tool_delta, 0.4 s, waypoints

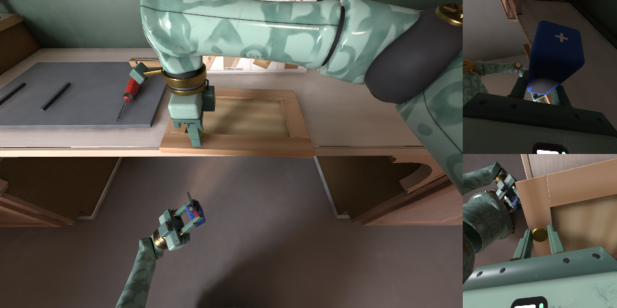R -76 287 271, -1 100 -1, -1 1 100, 30. L -110 522 181, 72 -55 42, -50 0 87, 42. Base. Head 0 53. Camera 1101, 0 80 60, 100 0 0

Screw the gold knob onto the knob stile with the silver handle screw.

R500524500499500500470 L499500501500501501490 B500500500 E500500
